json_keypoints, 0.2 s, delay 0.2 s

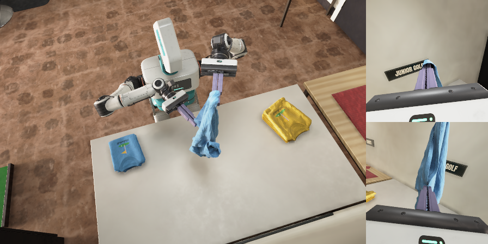R 510 25 405, 89 44 -15, 45 -88 10, 3. L 585 85 659, 92 -38 -12, -38 -93 1, 2. Base. Camera 1013 -99 1344, -49 7 -87, 26 96 -7
{"right": {"points": [403.5, -27.3, 422.4, 504.6, 35.6, 403.7, 515.2, 15.1, 406.1]}, "left": {"points": [475.1, 130.5, 673.2, 581.1, 75.1, 658.6, 589.4, 95.4, 658.5]}, "base": [0.0, 0.0, 0.000]}

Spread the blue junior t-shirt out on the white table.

{"right": {"points": [403.5, -68.2, 438.9, 502.5, -3.0, 416.3, 515.0, -24.7, 423.7]}, "left": {"points": [484.5, 139.9, 672.8, 591.6, 87.3, 656.2, 599.0, 106.5, 656.0]}, "base": [-0.2, 0.0, 0.000]}
